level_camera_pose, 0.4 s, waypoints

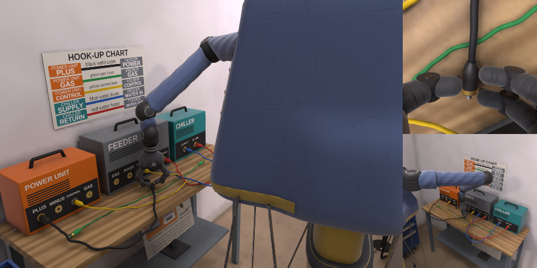R -236 690 1348, -3 99 12, -98 0 -22, 17, tips 0 -20 157, 15 19 159, -15 19 159. Base. Camera 719, 0 31 95, 100 1 0
R441672587497599512402500478017t500500500i500500500m500500500 B500500500

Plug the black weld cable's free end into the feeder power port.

R441678587497599512402499478021t500498502i500502501m500502501
